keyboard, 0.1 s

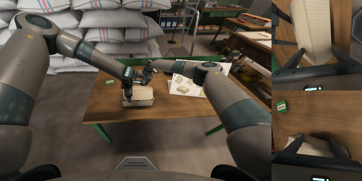R 13 621 588, -41 91 -1, 91 41 4, 100. L -47 554 448, -2 95 30, 4 30 -95, 110. Base. Head 0 49. Camera 676, 0 75 66, 100 0 0

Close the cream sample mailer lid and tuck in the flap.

L> w4 i2 x10
